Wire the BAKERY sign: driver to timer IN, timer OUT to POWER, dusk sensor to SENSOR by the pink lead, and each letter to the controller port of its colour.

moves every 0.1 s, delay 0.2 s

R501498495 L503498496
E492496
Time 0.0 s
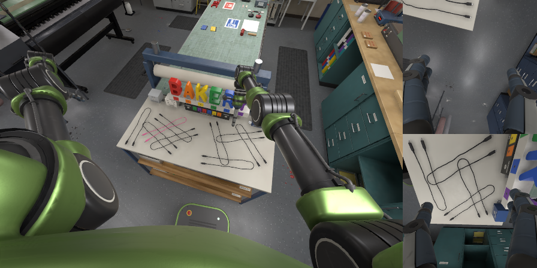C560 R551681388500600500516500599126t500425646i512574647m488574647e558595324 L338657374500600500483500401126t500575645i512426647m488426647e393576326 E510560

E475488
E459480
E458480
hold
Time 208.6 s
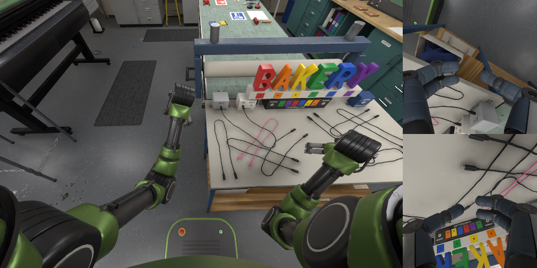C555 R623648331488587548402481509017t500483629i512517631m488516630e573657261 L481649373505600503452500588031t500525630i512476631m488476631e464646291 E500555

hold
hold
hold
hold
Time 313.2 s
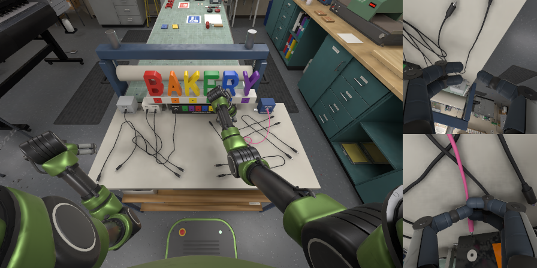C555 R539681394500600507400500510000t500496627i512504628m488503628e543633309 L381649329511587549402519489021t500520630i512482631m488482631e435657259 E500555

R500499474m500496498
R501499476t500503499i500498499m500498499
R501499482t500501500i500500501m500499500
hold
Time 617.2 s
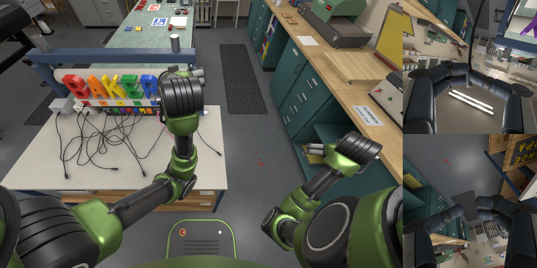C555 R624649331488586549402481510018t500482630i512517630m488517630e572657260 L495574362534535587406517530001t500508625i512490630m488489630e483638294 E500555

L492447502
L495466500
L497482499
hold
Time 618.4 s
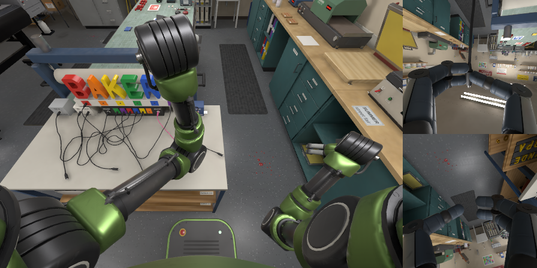C555 R624649331488586549402481510018t500482630i512517630m488517630e572657260 L492552364531538587406498534001t500508625i512490630m488489630e491617310 E500555

hold
hold
hold
hold
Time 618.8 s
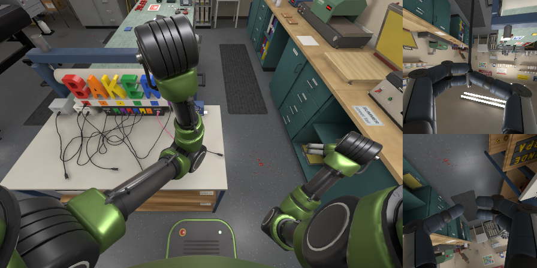C555 R624649331488586549402481510018t500482630i512517630m488517630e572657260 L492552364531538587406498534001t500508625i512490630m488489630e491617310 E500555

hold
hold
hold
hold
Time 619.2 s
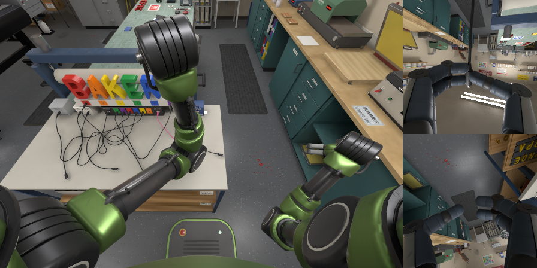C555 R624649331488586549402481510018t500482630i512517630m488517630e572657260 L492552364531538587406498534001t500508625i512490630m488489630e491617310 E500555

L485499497500495500500
L470499496500489500500
L455499495500484500500
L447499495500481499500
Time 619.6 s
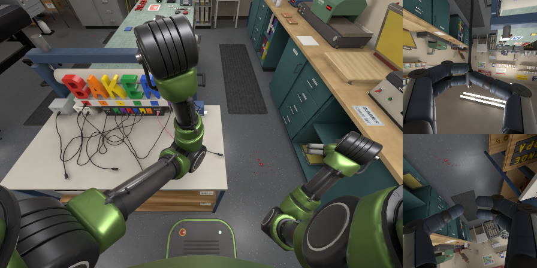C555 R624649331488586549402481510018t500482630i512517630m488517630e572657260 L490552364529538588405498532001t500508625i512490630m488489630e491617310 E500555

L442499494500479499500
L441499494499478499500
L441499494499478500500
L441499494499478500500
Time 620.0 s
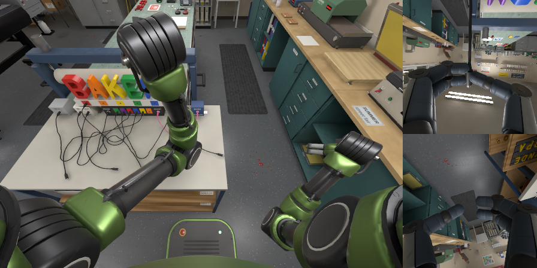C555 R624649331488586549402481510018t500482630i512517630m488517630e572657260 L474552363511538592401499513001t500508625i512490630m488489630e488616313 E500555

L441500495500478500500
L440500495500478500500
L440500495500478500500
L440499495500478499500
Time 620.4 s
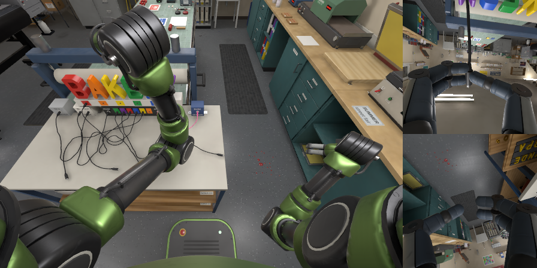C555 R624649331488586549402481510018t500482630i512517630m488517630e572657260 L455552361490539592401499489001t500508625i512490630m488489630e481616316 E500555

L441499495500478499500
L441499495500478499500
L441500495499478500500
L441500495499478500500
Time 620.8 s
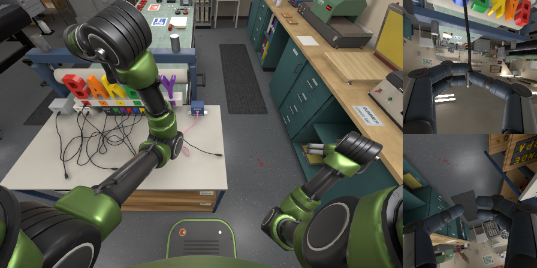C555 R624649331488586549402481510018t500482630i512517630m488517630e572657260 L436552360469539587406500466001t500508625i512490630m488489630e472616320 E500555

L441500495500478500500
L441499495500479500500
L446499495500481499500
L454499496500483499500
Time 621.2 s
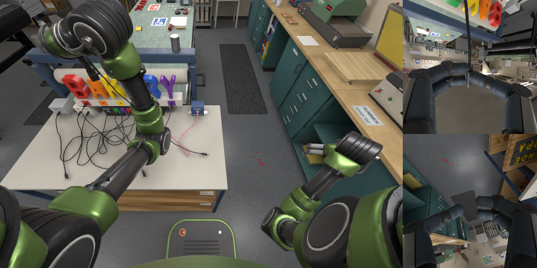C555 R624649331488586549402481510018t500482630i512517630m488517630e573657260 L417552358449540576417500445001t500508625i512490630m488489630e461615323 E500555

L469500497
L483499497
hold
L498499498500499501500
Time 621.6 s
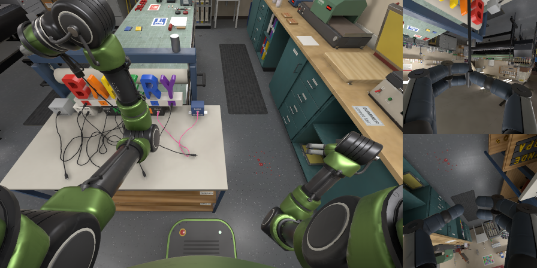C555 R625649331488586549402481510018t500482630i512517630m488517630e573657260 L404552357437540567427500432001t500508625i512490630m488489631e452615324 E500555

hold
hold
hold
hold
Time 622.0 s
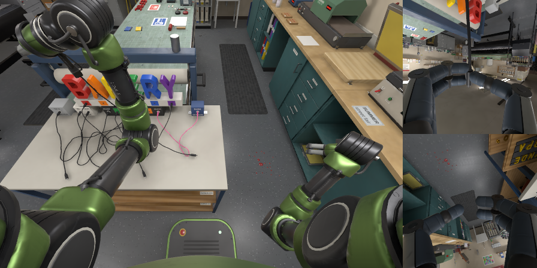C555 R624649331488586549402481510018t500482630i512517630m488517630e573657260 L402552357436540566428500431001t500508625i512490630m488489630e450615324 E500555

hold
hold
hold
hold
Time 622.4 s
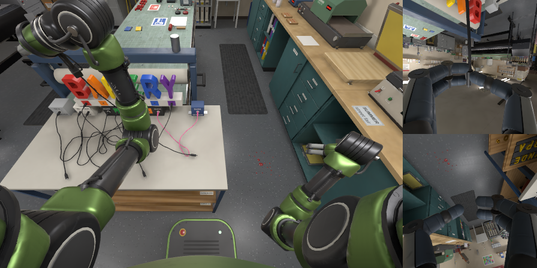C555 R624649331488586549402481510018t500482630i512517630m488517630e573657260 L403552357436540566428500431001t500508625i512490630m488489631e450615324 E500555

hold
hold
hold
hold
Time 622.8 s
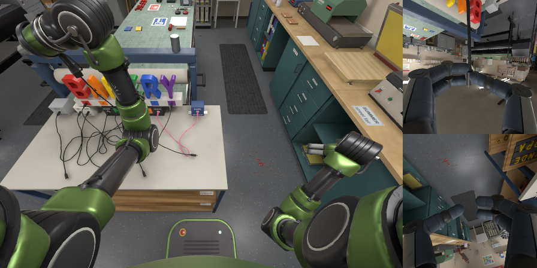C555 R624649331488586549402481510018t500482630i512517630m488517630e573657260 L403552357436540566428500431001t500508625i512490630m488489631e450615324 E500555

hold
hold
hold
hold
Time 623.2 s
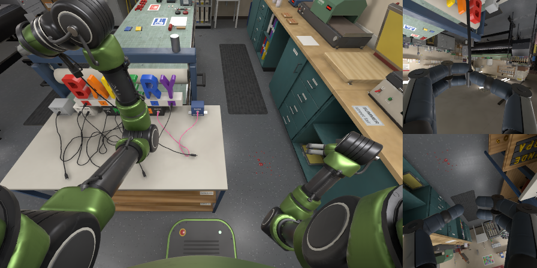C555 R624649331488586549402481510018t500482630i512517630m488517630e573657260 L403552357436540566428500431001t500508625i512490630m488489631e450615324 E500555

L502510502494504500500
L504524506487509500500
L507545512480513499500
L509561516476516499500
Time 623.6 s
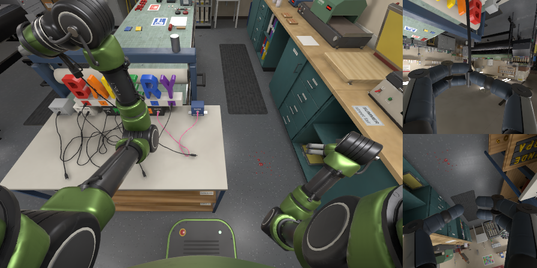C555 R624649331488586549402481510018t500482630i512517630m488517630e573657260 L403553358437542566427498432001t500508625i512490630m488489630e450615324 E500555

L511573519474517498500
L512578519475517497500
L512579520476517496500
L512580520478516495500
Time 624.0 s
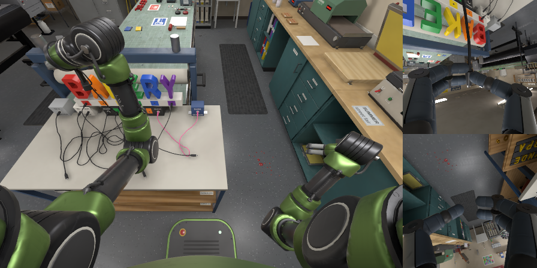C555 R624649331488586549402481510018t500482630i512517630m488517630e573657260 L406572363449559563417483448001t500508625i512490630m488489631e449624317 E500555

L511580520478515494500
L511580520479514493500
L511580521480513493500
L512580521481512492500
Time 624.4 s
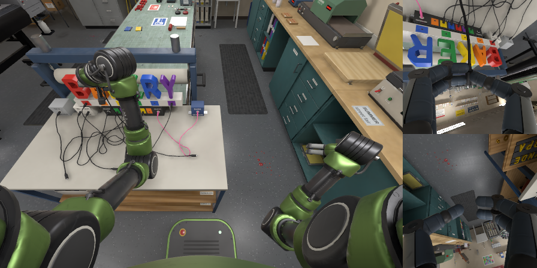C555 R624649331488586549402481510018t500482630i512517630m488517630e573657260 L410598370462576553408477468001t500508625i512490630m488489630e448635307 E500555

L512581522481511491500
L512580522481510491500
L511580523481509491500
L511580523481509490500
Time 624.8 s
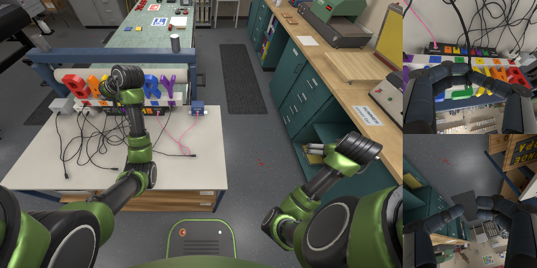C555 R624649331488586549402481510018t500482630i512517630m488517630e573657260 L414624377476589539403480485001t500508625i512490630m488489631e447641300 E500555

L510580524481508490500
L510580525482507489500
L510578527482506489500
L509575528482505489500
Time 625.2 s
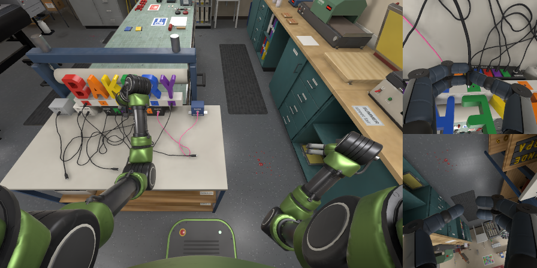C555 R624649331488586549402481510018t500482630i512517630m488517630e573657260 L418650384488597521401489497001t500508625i512490630m488489631e446642299 E500555

L508563526485504491500
L505549523489502493500
L503529515494501496500
hold
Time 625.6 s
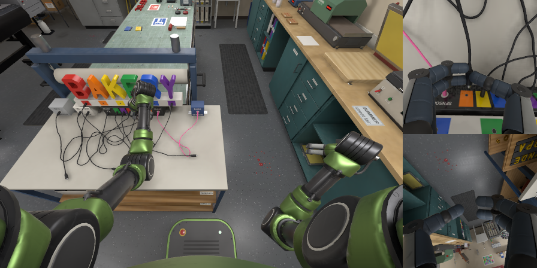C555 R624649331488586549402481510018t500482630i512517630m488517630e573657260 L421673393500600502400500504001t500508625i512490630m488489631e445637305 E500555

L500504502
hold
hold
hold
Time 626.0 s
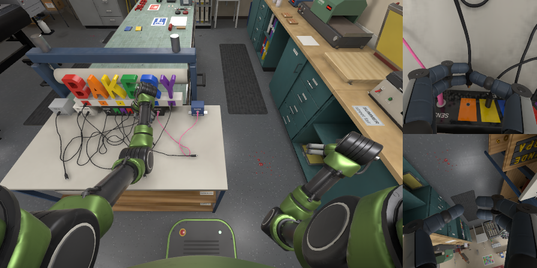C555 R624649331488586549402481510018t500482630i512517630m488517630e573657259 L422679395503600498400503504001t500508625i512490630m488489631e444632310 E500555

hold
hold
L500498499
L501498500
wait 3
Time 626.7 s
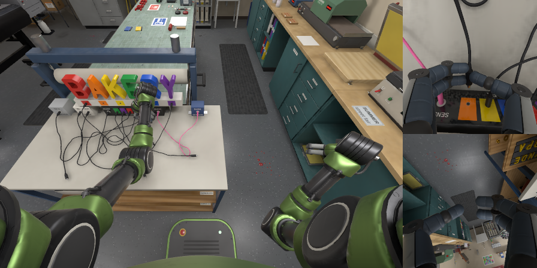C555 R624649331488586549402481510018t500482630i512517630m488517630e573657260 L422678396503600498400503504001t500508625i512490630m488489631e444632310 E500555

hold
L499500507503500500500
L499501516505501499500
L499502522506501499500
L499502524506501499500
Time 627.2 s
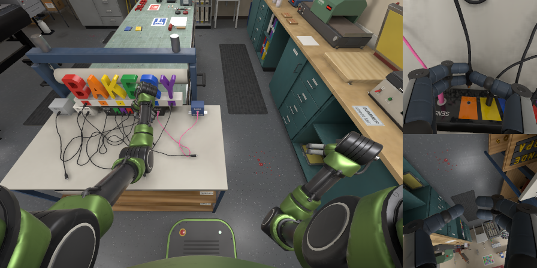C555 R624649331488586549402481510018t500482630i512517630m488517630e573657260 L422678397503600499400503505001t500508625i512490630m488489631e444632310 E500555

L499500520
L499499516
L499499512
L500499509
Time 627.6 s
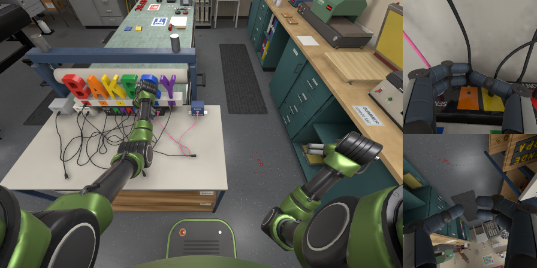C555 R624649331488586549402481510018t500482630i512517630m488517630e573657260 L422679404503600505400503506001t500508625i512490630m488489631e444628314 E500555

L500498508
L500498507
L500497508
L500497508
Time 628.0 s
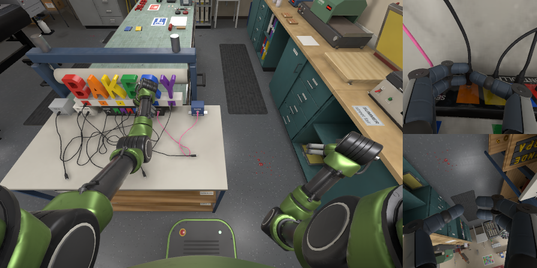C555 R624649331488586549402481510018t500482630i512517630m488517630e573657260 L422679408504600505400503506001t500508625i512490630m488489631e443624317 E500555

L500497507i500516490m500518488
hold
hold
hold
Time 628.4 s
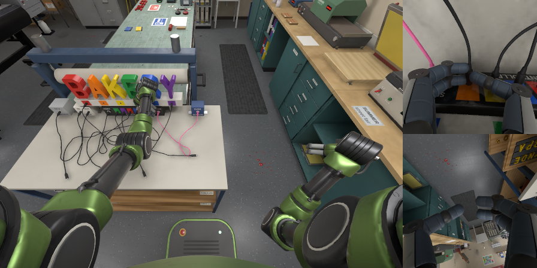C555 R624648331488586549402481510018t500482630i512517630m488517630e573657260 L422679410504600505400503506001t500508625i512490630m488489631e443621320 E500555

hold
L500498500
L500498499m500518489
L500498498t500489493i500511493m500513492
Lt500500501i500501498m500503497
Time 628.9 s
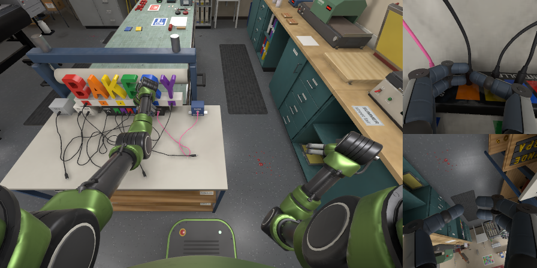C555 R624649331488586549402481510018t500482630i512517630m488517630e573657260 L422679410504600505400503506001t500508625i512490630m488489631e443621320 E500555

Lt500508504i500494501m500496500
Lt500510504i500493501m500494500
Lt500510504i500493501m500494500
Lt500505502i500497500m500497500
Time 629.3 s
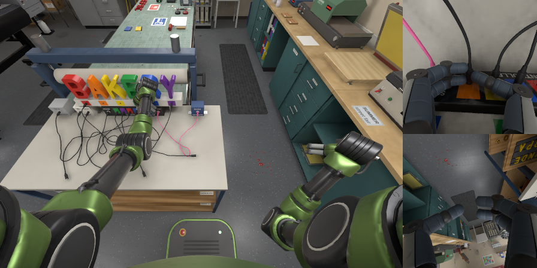C555 R624649331488586549402481510018t500482630i512517630m488517630e573657260 L422679409503600506400503506007t500512627i512487630m488487630e443622319 E500555

Lt500501500
hold
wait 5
L499489494
L502478489500501500500t500504500i500496500m500496500
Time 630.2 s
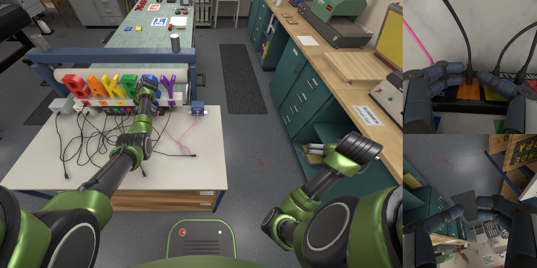C555 R624649331488586549402481510018t500482630i512517630m488517630e573657260 L422679409503600505400503506018t500518629i512483630m488483631e443622319 E500555

L513470476500508500500t500507500i500493500m500493500
L527468462500517499500
L541474449500526499500
L551481442500532499500
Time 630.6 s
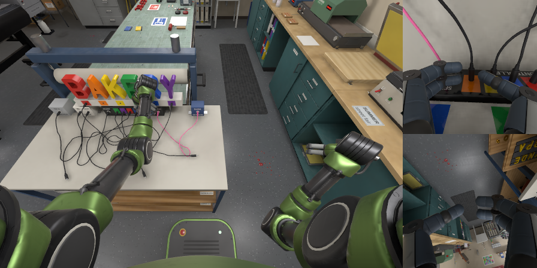C555 R625649331488587549402481510018t500482630i512517630m488517630e573657259 L424673405504600505401503510027t500523629i512479630m488479631e444625316 E500555

L558489439499535499500
L561494439499536499500
L562499440499537499500
L563502440500537499500
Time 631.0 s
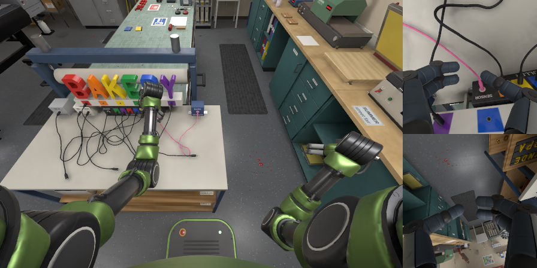C555 R624649331488586549402481510018t500482630i512517630m488517630e573657260 L439667389506600504409504541032t500525629i512476630m488476631e449640301 E500555

L563505441500537500500
L563508441501537500500
L563511442501538500500
L563513443501538500500
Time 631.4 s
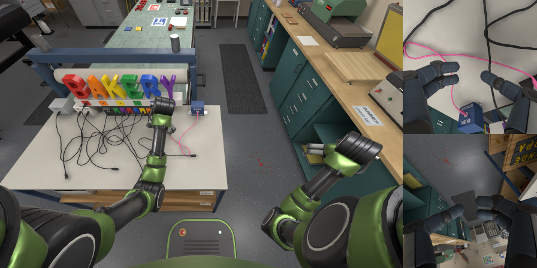C555 R624649331488586549402481510018t500482630i512517630m488517630e573657260 L460667370507600502432504574032t500525629i512476630m488476631e454651283 E500555

L562517444501539500500
L559521447502537500500
L548525456502531500500
L535525468501523500500
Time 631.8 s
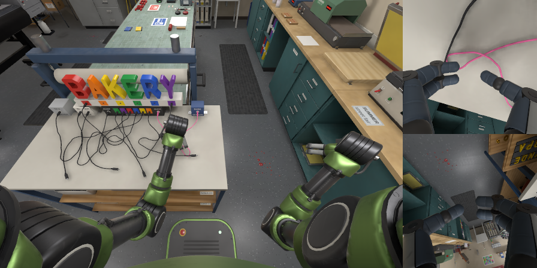C555 R624649331488586549402481510018t500482630i512517630m488517630e572657260 L480672353506600500468502595032t500525629i512476630m488476631e456657267 E500555

L520519481501514500500
hold
hold
hold
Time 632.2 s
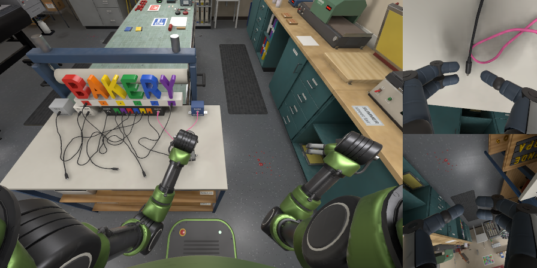C555 R624649331488586549402481510018t500482630i512517630m488517630e572657260 L491679344506600500493500600032t500525629i512476630m488476631e454659256 E500555

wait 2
R499497499 L499497499
R499491499e500492500 L499492499e500492501
R499485499e500486500 L499485499e500486501
R499482499e499482499 L499483499e500482500
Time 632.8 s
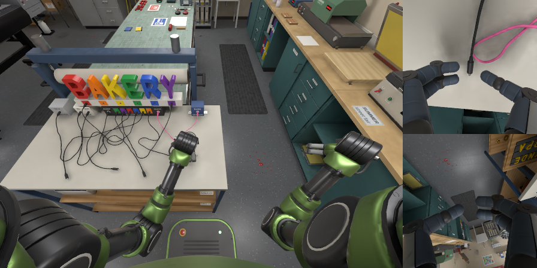C555 R624649331488586549402481510018t500482630i512517630m488517630e573657260 L491680343506600500494500600032t500525629i512476630m488476631e454659255 E500555

R499487499e499487499 L499487499e500486500
hold
hold
hold
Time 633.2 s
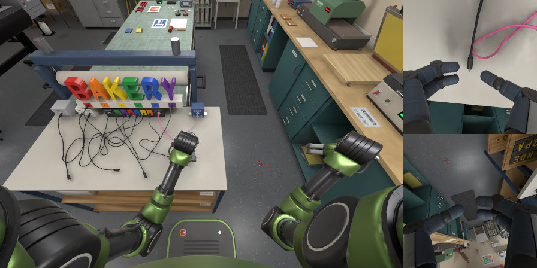C555 R624649331488586549402481510018t500482630i512517630m488517630e573657260 L491680343506600500494500600032t500525629i512476630m488476631e454659255 E500555

L500510500t500498500i500502500m500503500
L500521500500499499500t500495500i500505500m500505500
L500530500m500505500
L500531500t500499500i500500501m500501500
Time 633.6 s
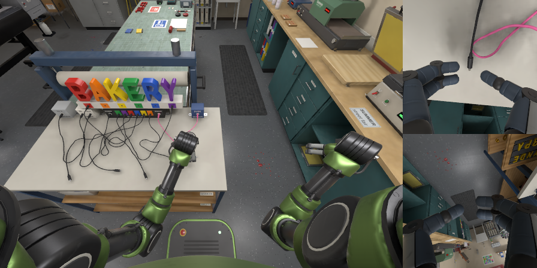C555 R624649331488586549402481510018t500482630i512517630m488517630e572657260 L491680343506600500494500600031t500525629i512476630m488476631e454659254 E500555

L500525500t500497498i500502499m500503499
L499519499t500498500i500502500m500502500
L499513499t500496499i500504499m500503499
L499509498t500493497i500506498m500505498
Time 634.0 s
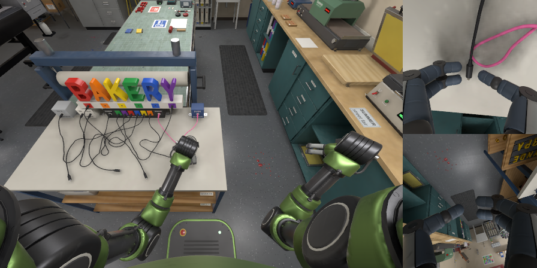C555 R624649331488586549402481510018t500482630i512517630m488517630e573657260 L492689343507600500493501600024t500521629i512480631m488480630e452659252 E500555

L499507498t500500501i500500501m500500501
L499507497i500499501m500499501
Lt500505503i500497502
Lt500506504
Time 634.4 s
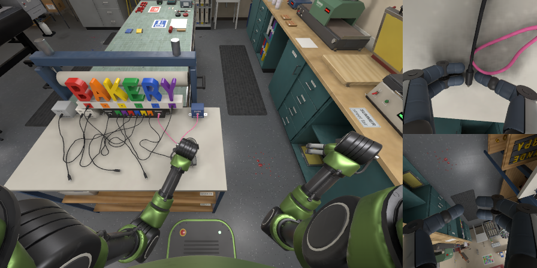C555 R624649332488586549402481510018t500482630i512517630m488517630e572657260 L491693344507600500493500600014t500515627i512484629m488484629e452659251 E500555

Li500496503m500498501
Lt500507505i500495503
hold
Lt500508506i500494504m500498501
Lt500509506
Li500494504m500498501
